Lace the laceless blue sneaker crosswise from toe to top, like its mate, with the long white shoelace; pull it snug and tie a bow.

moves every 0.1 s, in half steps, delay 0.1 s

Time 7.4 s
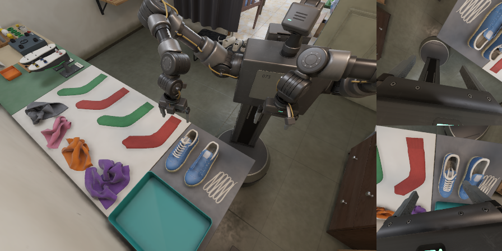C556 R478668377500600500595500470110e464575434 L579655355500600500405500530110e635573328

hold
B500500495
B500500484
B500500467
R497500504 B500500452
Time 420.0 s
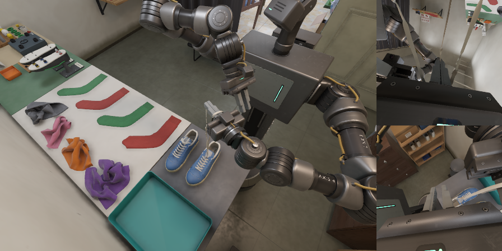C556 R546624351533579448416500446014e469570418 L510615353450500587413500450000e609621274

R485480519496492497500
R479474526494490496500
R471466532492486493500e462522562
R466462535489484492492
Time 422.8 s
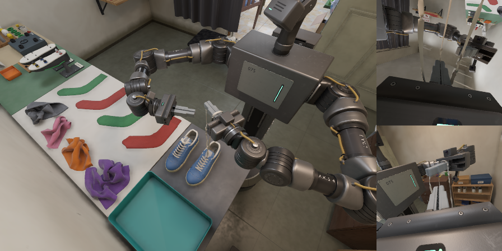C556 R500624349597500476476499403002e441633439 L510615353450500587413500450000e609621274

hold
R498500501
hold
hold
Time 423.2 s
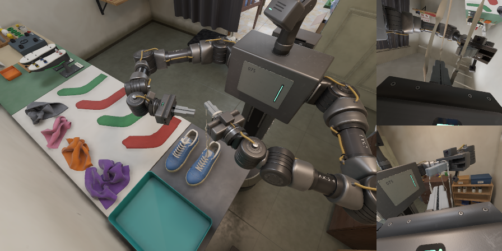C556 R500624349597500476476499403002e441633439 L510615353450500587413500450000e609621274

hold
hold
hold
hold
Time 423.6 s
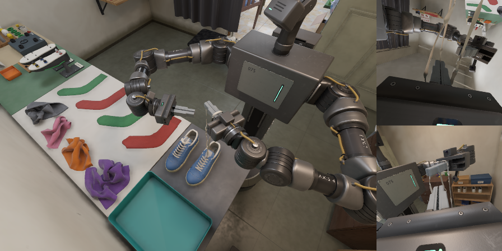C556 R500624349597500476476499403002e441633439 L510615353450500587413500450000e609621274

hold
hold
hold
hold
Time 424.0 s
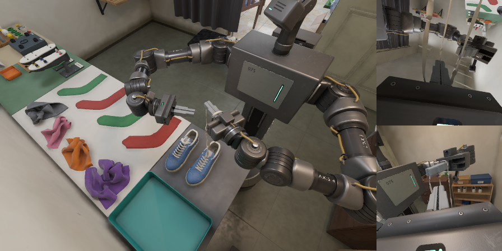C556 R500624349597500476476499403002e441633439 L510615353450500587413500450000e609621274

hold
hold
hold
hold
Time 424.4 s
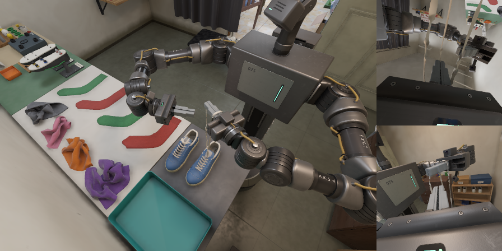C556 R500624349597500476476499403002e441633439 L510615353450500587413500450000e609621274

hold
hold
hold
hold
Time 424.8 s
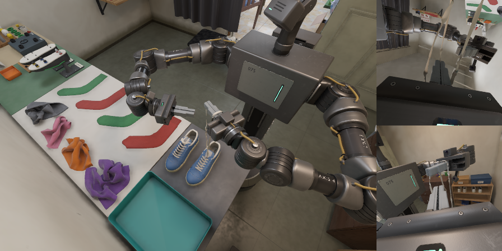C556 R500624349597500476476499403002e441633439 L510615353450500587413500450000e609621274

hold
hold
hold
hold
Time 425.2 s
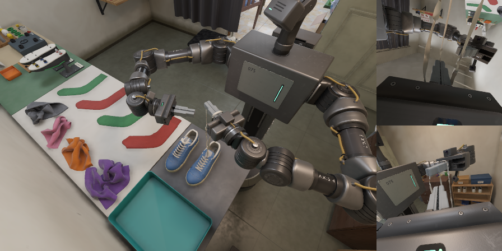C556 R500624349597500476476499403002e441633439 L510615353450500587413500450000e609621274

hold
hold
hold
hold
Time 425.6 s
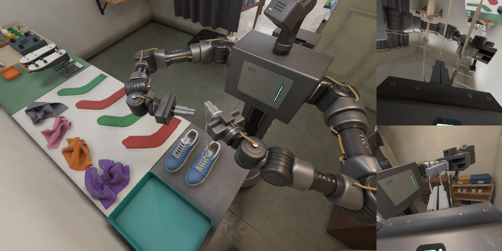C556 R500624349597500476476499403002e441633439 L510615353450500587413500450000e609621274

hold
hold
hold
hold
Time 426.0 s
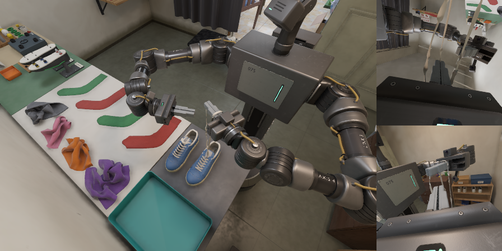C556 R500624349597500476476499403002e441633439 L510615353450500587413500450000e609621274

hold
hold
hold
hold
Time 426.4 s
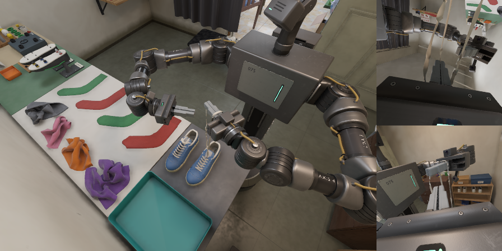C556 R500624349597500476476499403002e441633439 L510615353450500587413500450000e609621274

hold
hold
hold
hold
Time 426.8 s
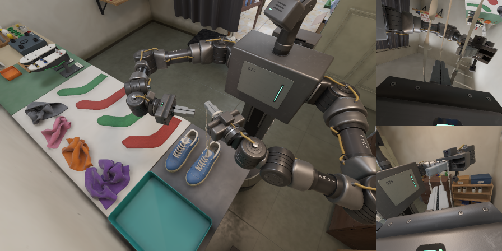C556 R500624349597500476476499403002e441633439 L510615353450500587413500450000e609621274

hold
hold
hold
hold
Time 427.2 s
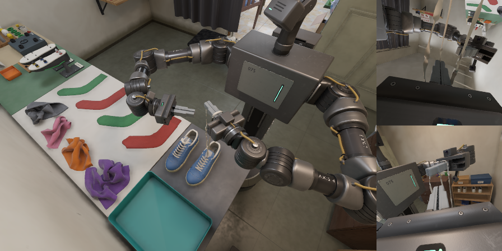C556 R500624349597500476476499403002e441633439 L510615353450500587413500450000e609621274

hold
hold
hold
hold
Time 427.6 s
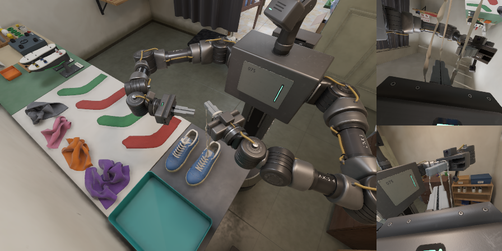C556 R500624349597500476476499403002e441633439 L510615353450500587413500450000e609621274

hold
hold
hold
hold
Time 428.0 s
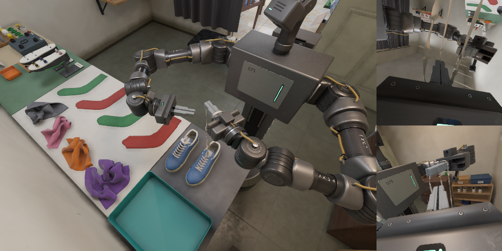C556 R500624349597500476476499403002e441633439 L510615353450500587413500450000e609621274

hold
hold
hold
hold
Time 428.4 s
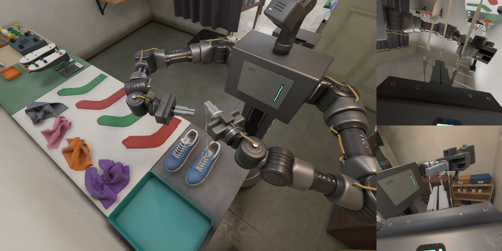C556 R500624349597500476476499403002e441633439 L510615353450500587413500450000e609621274

R508498498
R515498495
R522500491
R530502489
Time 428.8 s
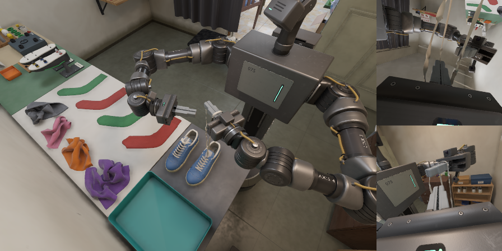C556 R502624349597500476476499403002e442633439 L510615353450500587413500450000e609621274

R537500488
R541500488
R539500489
R540500491
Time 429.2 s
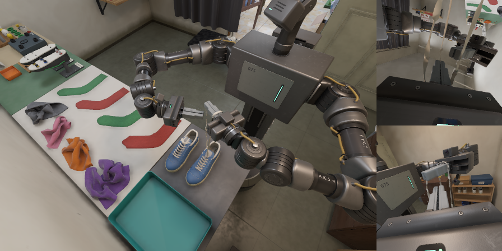C556 R509624346597500476476499403002e442634436 L510615353450500587413500450000e609621274

R538498490
R538498490500500500516
R534500492
R529500495
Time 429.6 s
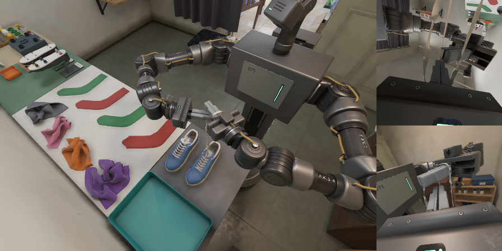C556 R516624344597500476476499403002e443635432 L510615353450500587413500450000e609621274

R521500494
R516500496
R512500496
hold
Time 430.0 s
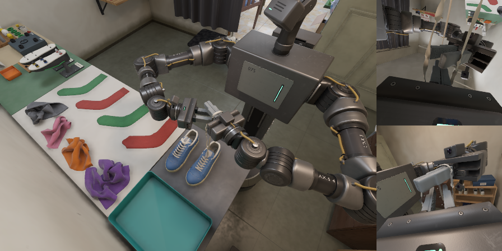C556 R520624344597500476476499403018e443635430 L510615353450500587413500450000e609621274

R504500500
R503500501
hold
hold
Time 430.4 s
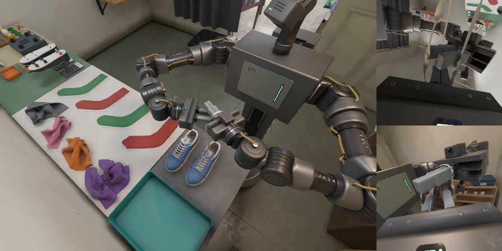C556 R521624343597500476476499403018e443635429 L510615353450500587413500450000e609621274

hold
hold
hold
R510500497
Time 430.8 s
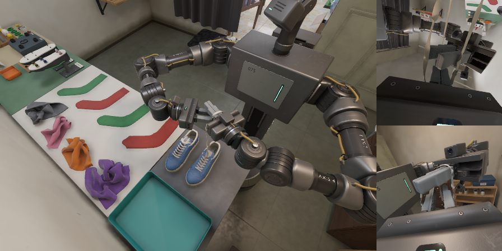C556 R521624343597500476476499403018e443635429 L510615353450500587413500450000e609621274

R520500495
R526500494e502492486
R526500494e503494487
R526500494
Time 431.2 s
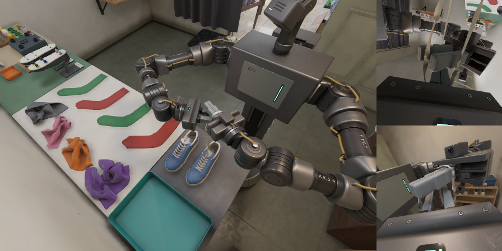C556 R525624342597500476476499403018e444635428 L510615353450500587413500450000e609621274

R524500495
R516500496
hold
hold
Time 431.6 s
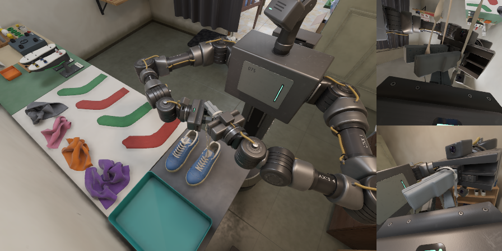C556 R528624341597500476476499403018e444635425 L510615353450500587413500450000e609621274

R500498500500500500482
hold
hold
hold
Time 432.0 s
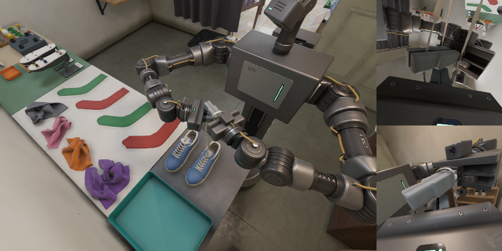C556 R528624341597500476476500403001e444635425 L510615353450500587413500450000e609621274

hold
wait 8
R500508500 L501508497494498496500
R500516500 L501518493487494493500
R500528500 L504530487479490486500
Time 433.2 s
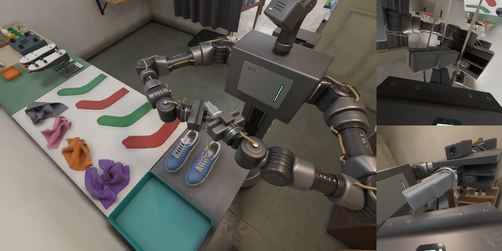C556 R528625341597500476476499403001e444635425 L510616352449503586414500449000e609621274

R501536502 L506542481472486480500
R503544501 L508548476464484473500
R503546501 L510552470458482470500
R500540500 L511548468455482464500
